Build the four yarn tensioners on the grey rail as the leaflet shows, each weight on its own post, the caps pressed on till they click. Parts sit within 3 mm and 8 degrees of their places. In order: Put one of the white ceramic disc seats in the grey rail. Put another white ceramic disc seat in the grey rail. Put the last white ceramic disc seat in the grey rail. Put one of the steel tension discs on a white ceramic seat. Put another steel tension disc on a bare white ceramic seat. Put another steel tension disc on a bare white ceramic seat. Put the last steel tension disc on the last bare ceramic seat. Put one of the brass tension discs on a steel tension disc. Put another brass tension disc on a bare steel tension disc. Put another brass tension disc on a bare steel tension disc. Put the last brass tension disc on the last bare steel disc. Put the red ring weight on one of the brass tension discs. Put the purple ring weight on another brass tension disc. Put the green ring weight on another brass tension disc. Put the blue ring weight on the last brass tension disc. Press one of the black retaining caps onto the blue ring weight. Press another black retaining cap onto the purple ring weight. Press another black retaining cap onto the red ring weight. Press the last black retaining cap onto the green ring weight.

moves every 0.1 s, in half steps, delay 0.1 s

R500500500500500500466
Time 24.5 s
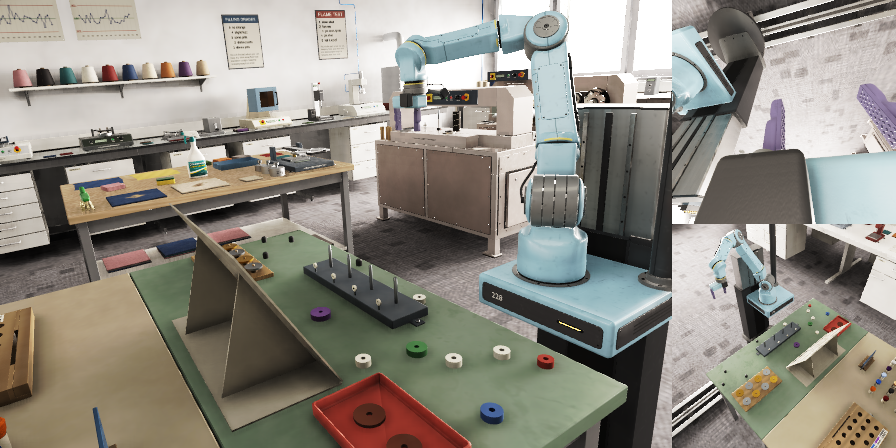C517 R553535585499600500447500585072e629482553

R497500492
R490502479
R483506456
R474510429
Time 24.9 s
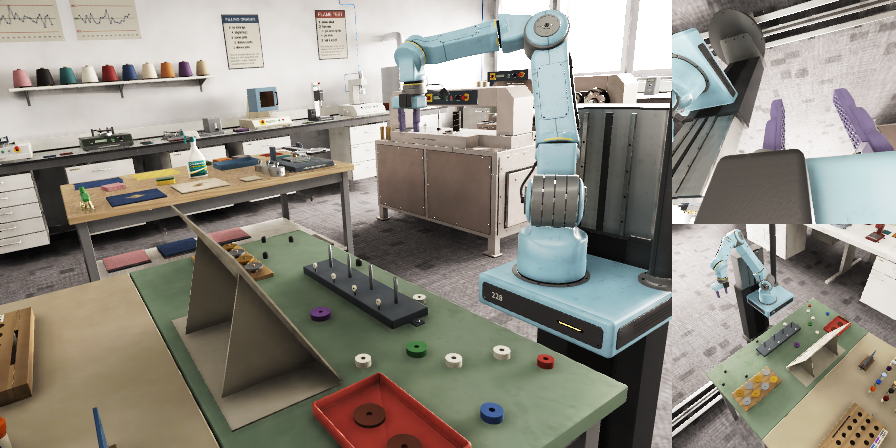C517 R551535581499600500447499585042e628482552

R470516412
R471522406
R473526404
R475528403
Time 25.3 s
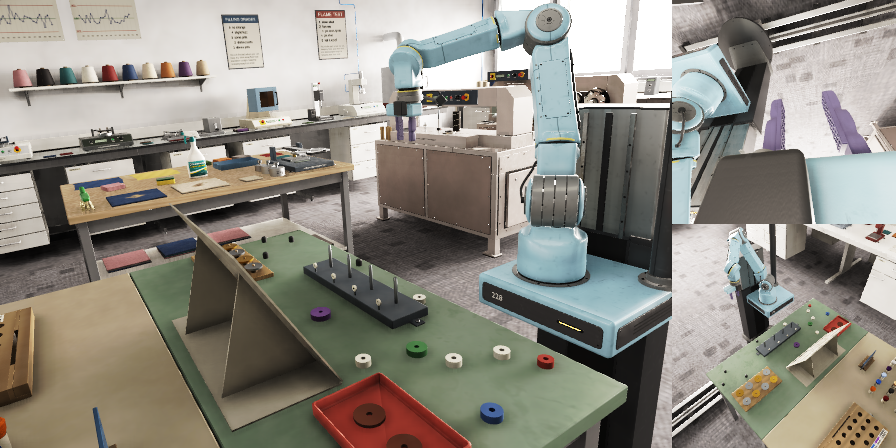C517 R545539562500600500447500585038e626479547

R475532401
R479534403
R483536403
R485538404
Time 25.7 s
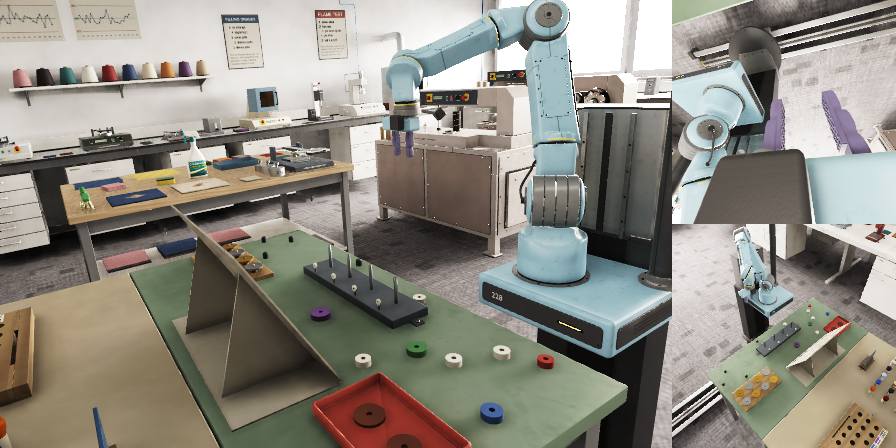C517 R541546540500600500447500585038e621476541

R487540406
R489542406e466490464
R493542407e463490457
R495544405e460488445
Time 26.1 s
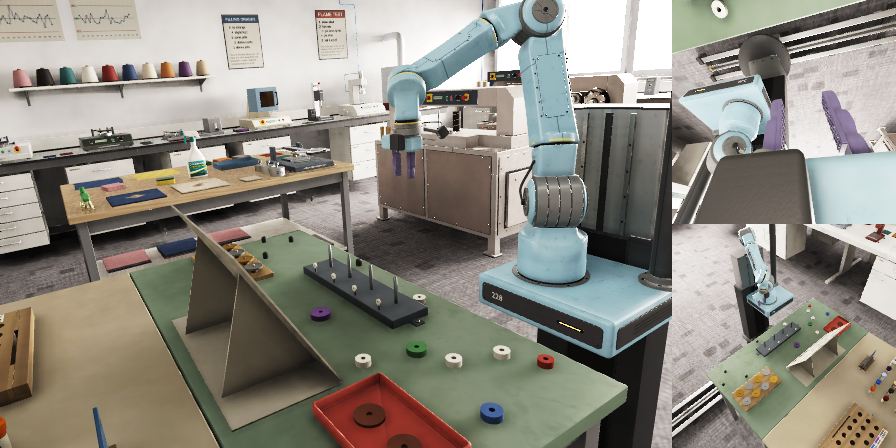C517 R538556519500600500447500585038e614473533

R497540417e467488434
R499532436
R500526448e475498471
R498526449e470504503
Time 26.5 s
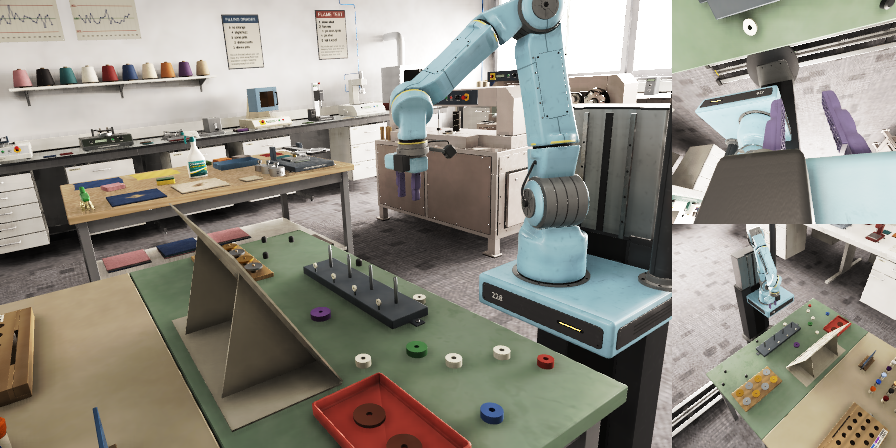C517 R538564502500600500447500585038e607470520

R500530446500500500500e459510523
R503534442e450514529
R503534438e442518528
R506538430e431522524
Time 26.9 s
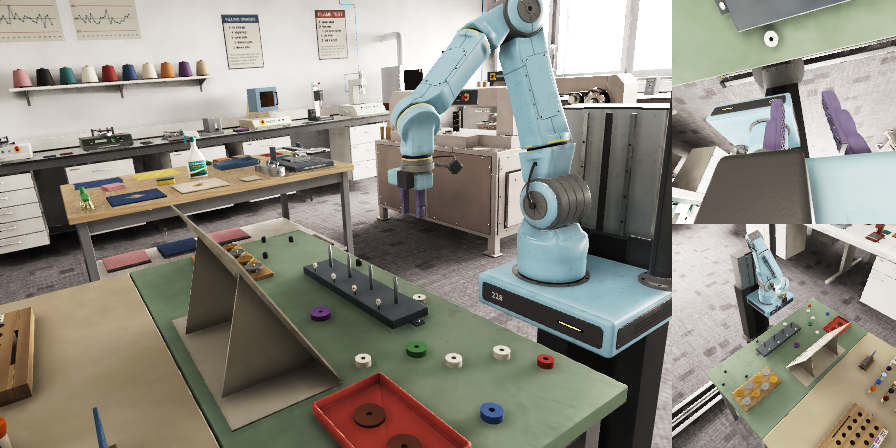C517 R538571490500600500447500585038e598472523

R509544424e417528519
R512548417e405534507
R516548413e398540494
R520550412e393548482
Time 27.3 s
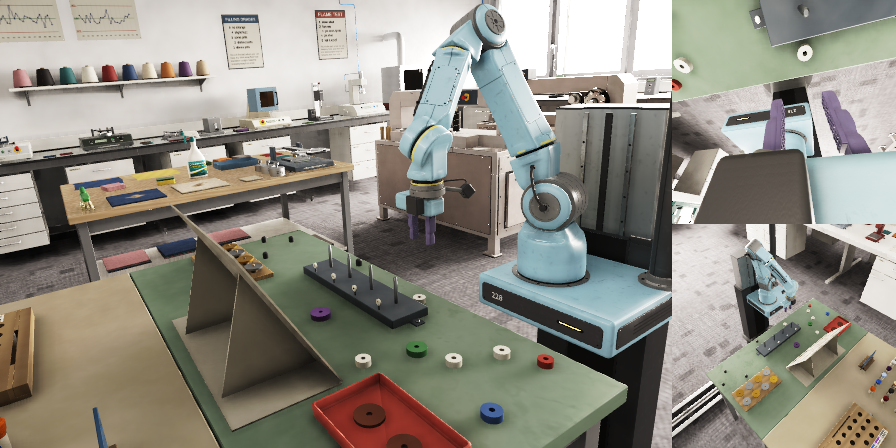C517 R541581472500600500447500585038e580478526

R524552410e395552464
R528552413e419542438
R532550413e439532418
R536548416
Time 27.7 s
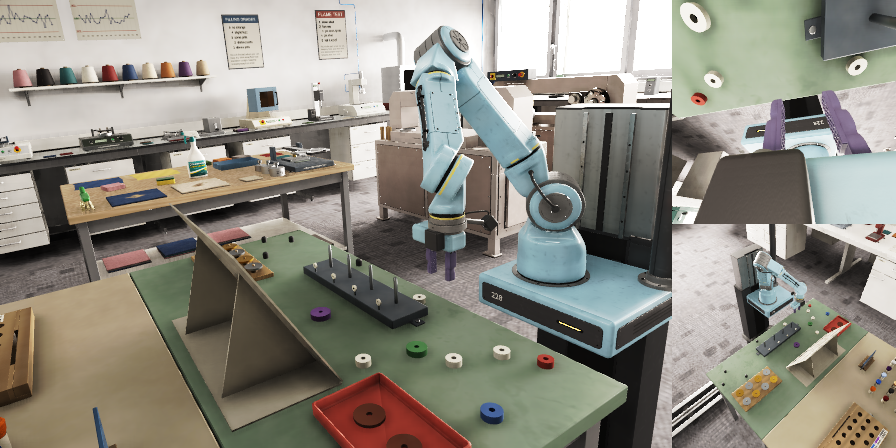C517 R547592453500600500447500585038e558488517

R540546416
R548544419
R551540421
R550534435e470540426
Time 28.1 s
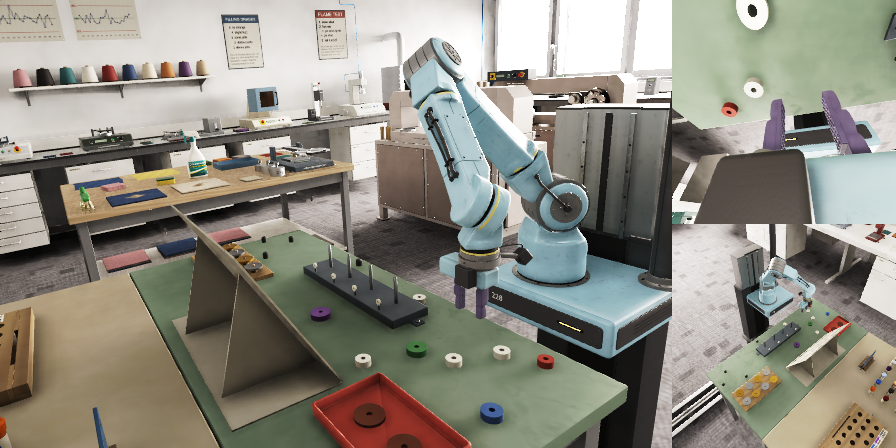C517 R557603434500600500447500585038e549495496

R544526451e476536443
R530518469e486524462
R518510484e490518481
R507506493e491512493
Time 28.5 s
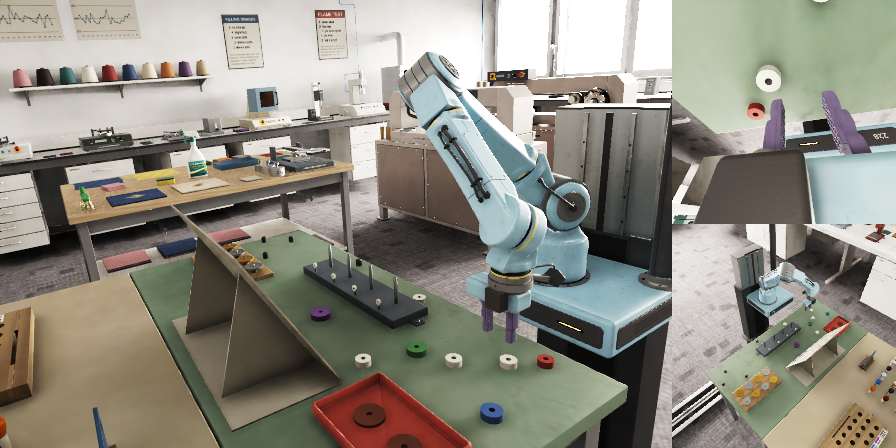C517 R565608425500600500447500585038e544502483

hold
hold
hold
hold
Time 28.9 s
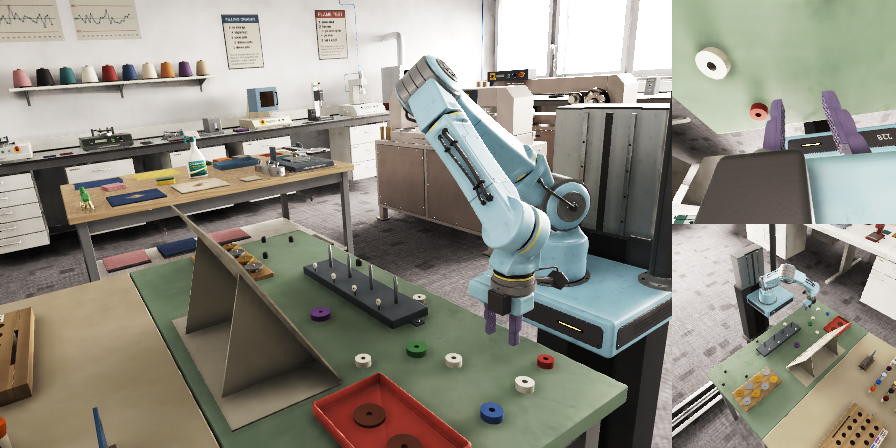C517 R566608424500600500447500585038e543504482

R501498488
R501498474
R499500454e492522469
R499504437e478542461
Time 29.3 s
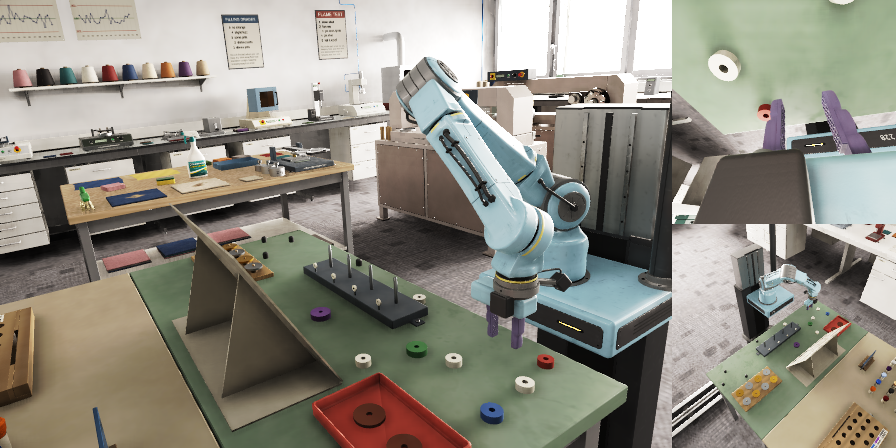C517 R566608420500600500447500585038e543505480

R501514436e462566461
R502524444e445596470
R500528464e448592482
R500530484e467566490
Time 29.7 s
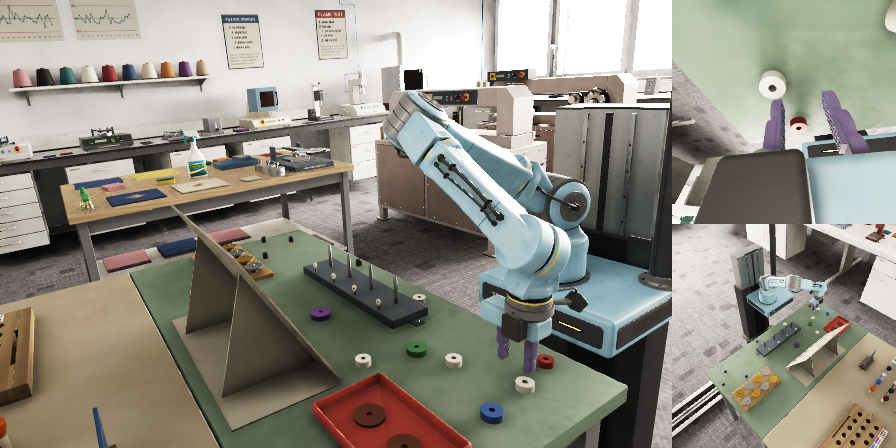C517 R566612408501600500447500585038e535519472

R500520500e484532498
R497514506500500500482e492514503
R497514508
hold
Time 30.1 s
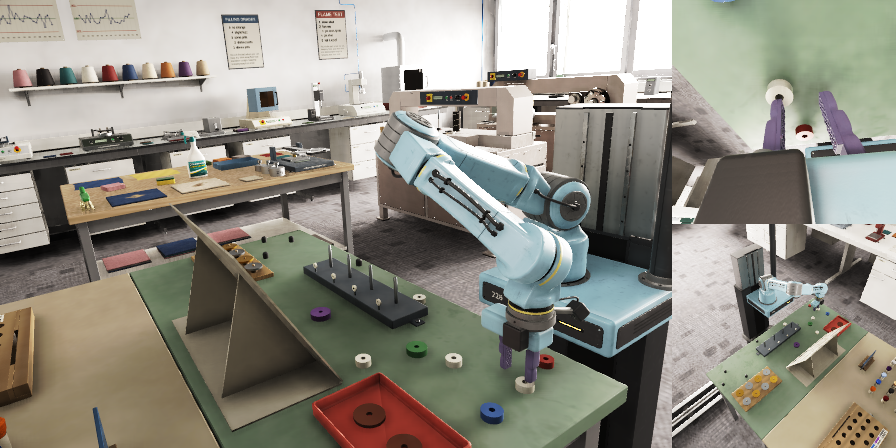C517 R566614407500600499447501585031e530527472

hold
hold
hold
R497500506
R500484504502500500518
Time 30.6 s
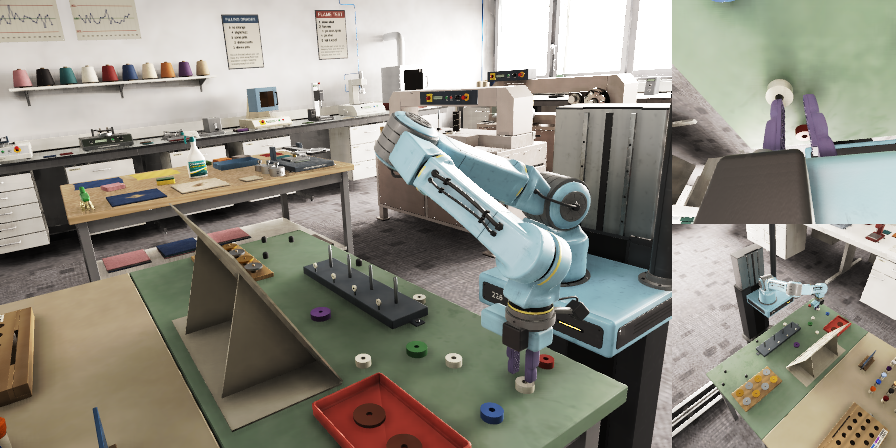C517 R566614407500600499447501585020e530527472

R508472483e505496493
R514470465e488540483
R511490471e478564483
R503506488e481554492
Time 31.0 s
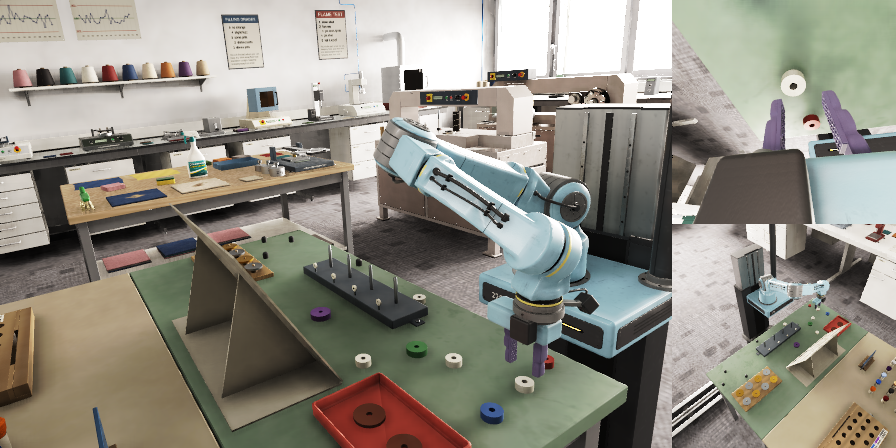C517 R567609403500600500447501585038e530530471

R502508498e490528497
Re498506498
hold
hold
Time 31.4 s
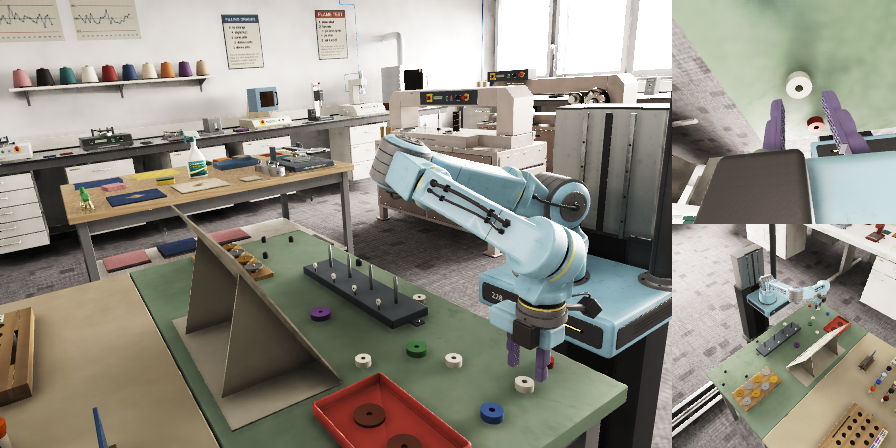C517 R568610402500600500447500585038e527537470

hold
R496508498
R490518497e492524499
R492524497e490534497
R498524500e490534497
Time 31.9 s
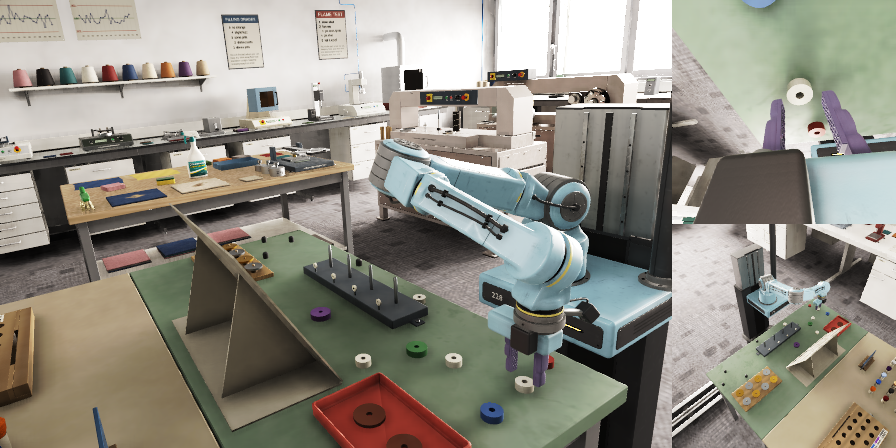C517 R567613402500600500447500585038e526539470

R500516502e494522499
R495508506
hold
hold
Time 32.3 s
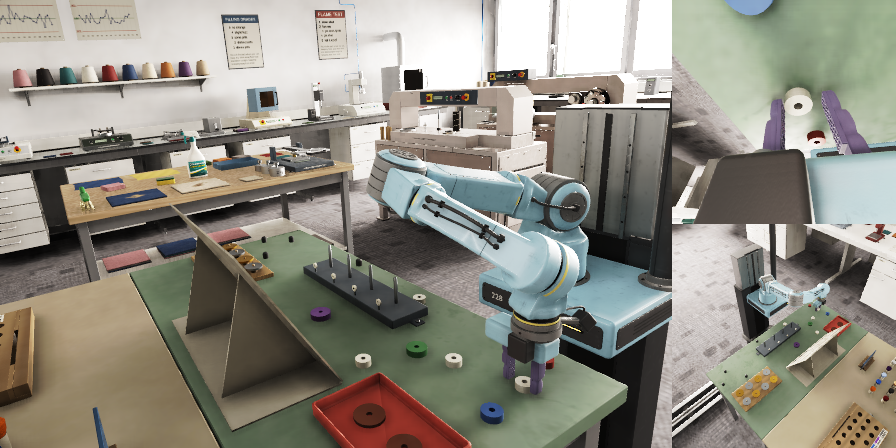C517 R566615402500600500447500585038e525544470

R500500500500500500482
hold
hold
hold
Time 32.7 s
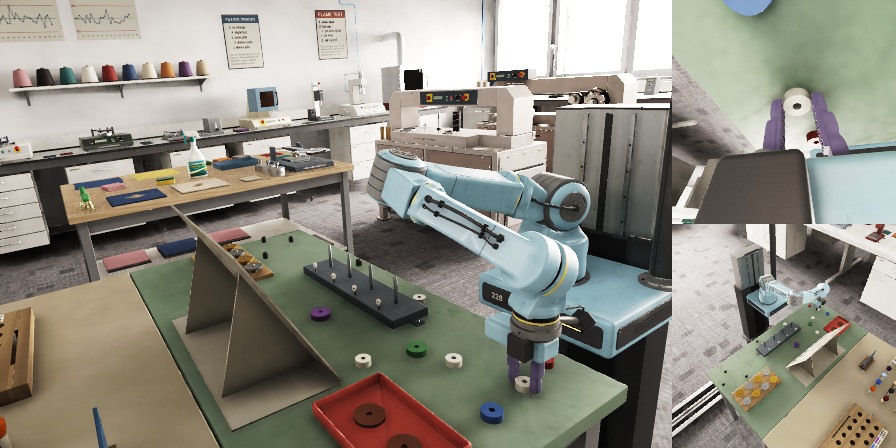C517 R566615402500600500447500585027e525544470

hold
hold
R500500500500500500490
hold
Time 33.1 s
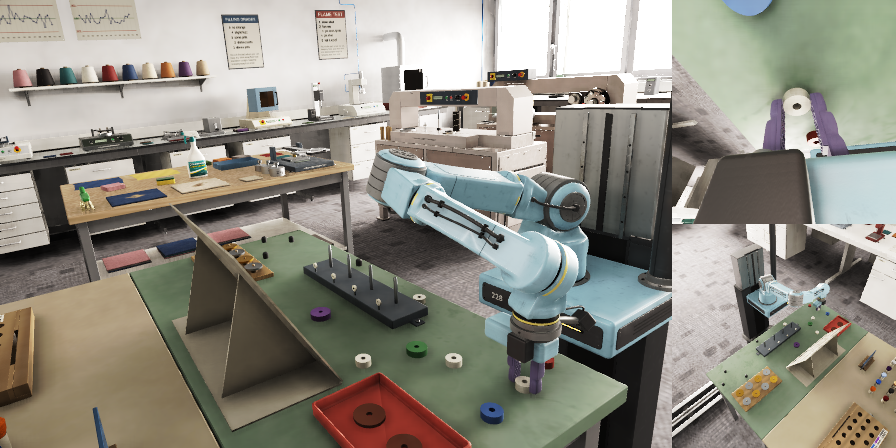C517 R566615402500600500447500585027e525544470

hold
hold
hold
R498488504
R495476511
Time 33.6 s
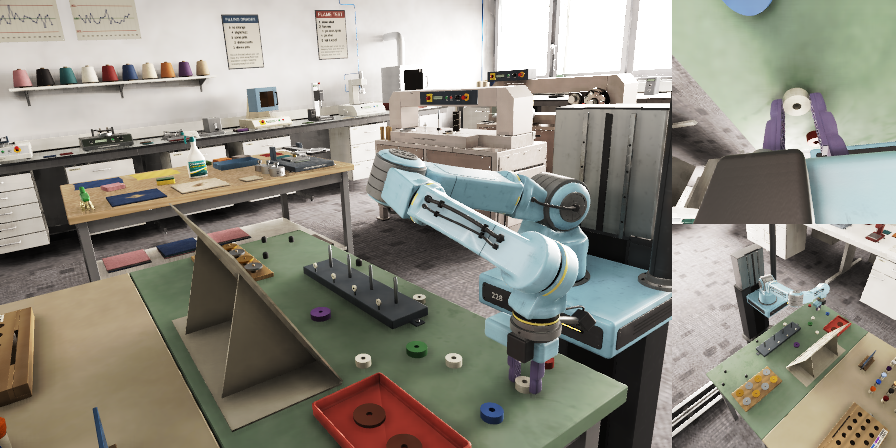C517 R566615402500600500447500585026e525544470

R480468534
R465466558
R455464575
R453466579e491474598
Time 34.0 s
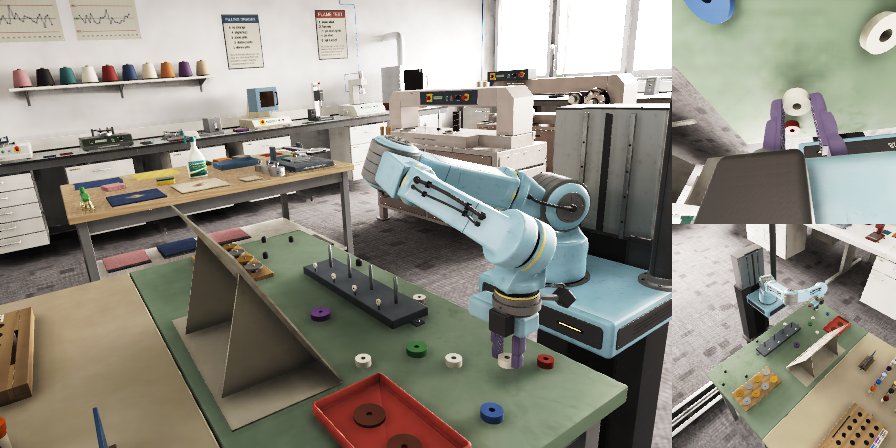C517 R560608412500600499447501585026e523538480

R453466579e497476596
R450466581e505472599
R450468581e510472602
R450470581e517476601
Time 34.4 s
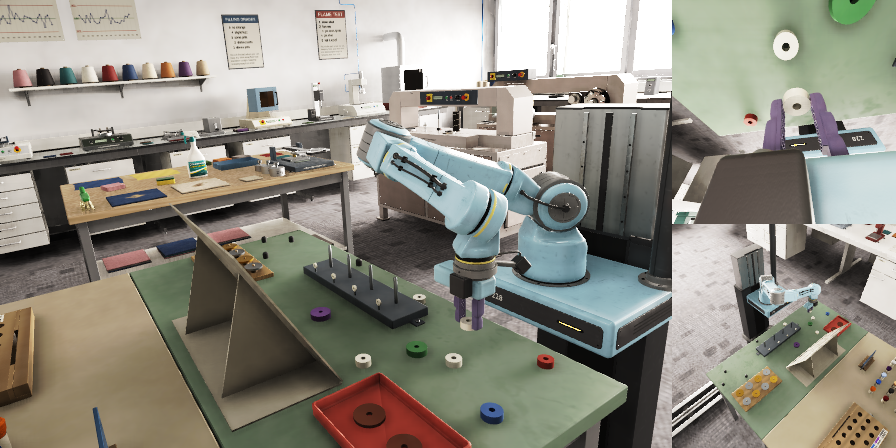C517 R549600429500600500447501585026e522532502

R452470581e523476597
R452470583e527478598
R450474581e530484592
R448476581e536484589
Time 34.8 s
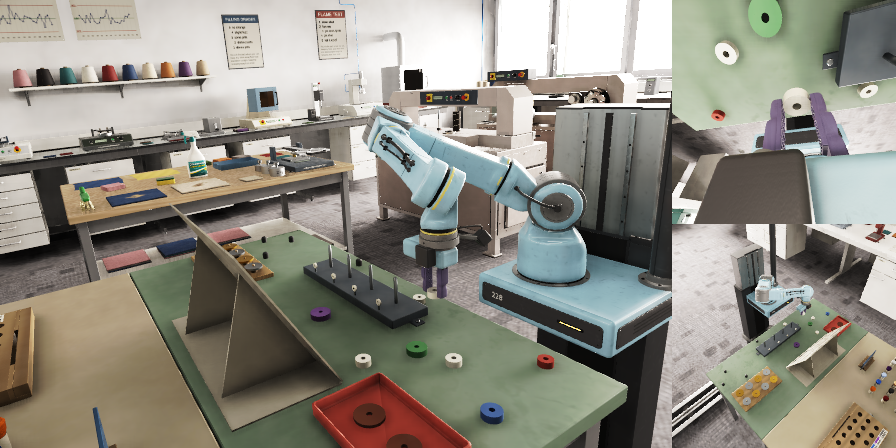C517 R538594447500600499447501585026e527527525

R450480581e539486583
R452486581e538490575
R460494568e531496560
R470502551e523500543
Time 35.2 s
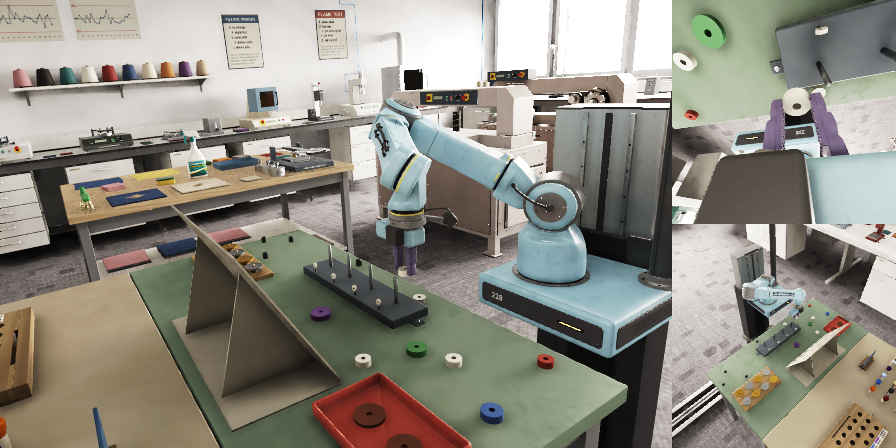C517 R527590465500600499447501585026e535524544

R480508530e511504523
R490510513e503504508
R498510504e500504504
R500508500e496506498
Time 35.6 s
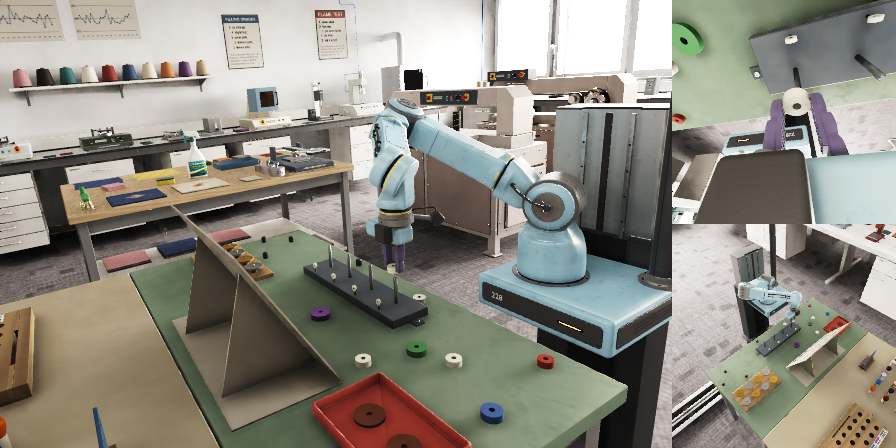C517 R524592471500600500447500585026e538525550

hold
hold
hold
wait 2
R501504506
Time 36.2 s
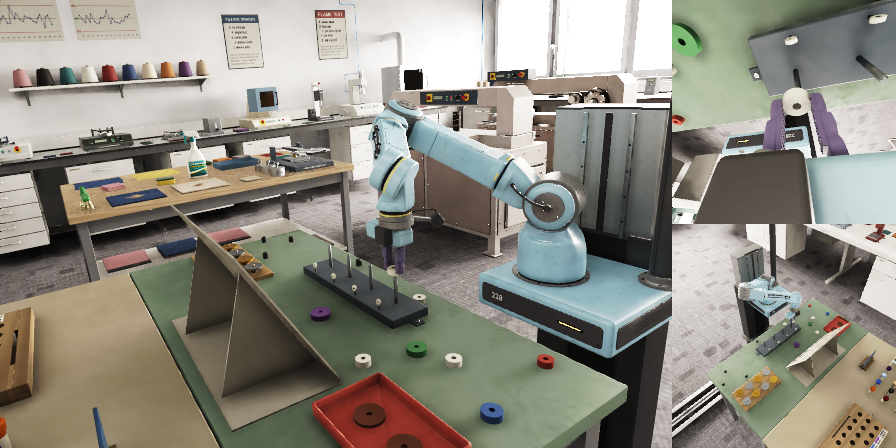C517 R524592471500600500447500585026e538525550

R503508512
R503508510
R502508502
R500514500
